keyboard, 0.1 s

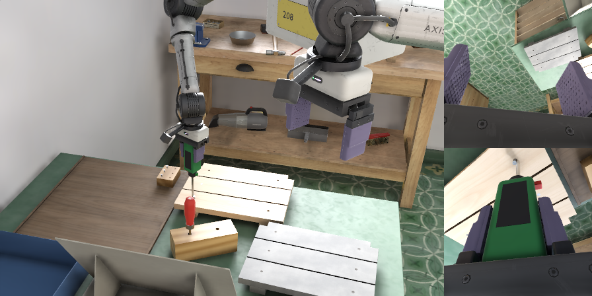R -79 876 1486, 0 100 1, -78 -1 62, 42. L 148 355 667, 0 100 0, -60 0 80, 94. Base. Camera 1088, 1 50 87, 100 -2 0

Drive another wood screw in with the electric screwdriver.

R> a1 r2 w1 x10
